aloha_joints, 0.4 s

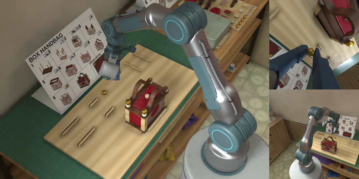R joints -1 32 96 9 58 -48, 577 39 176, -10 13 -99, -68 72 16, 21. Torso joints 176. Camera -260 774 1404, 45 -46 -76, -71 -70 0
[-0.013, 0.558, 1.678, 0.151, 1.005, -0.833, 0.23, 0.176]

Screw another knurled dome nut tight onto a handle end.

[0.030, 0.399, 1.798, 0.014, 1.108, -1.495, 0.00, 0.176]
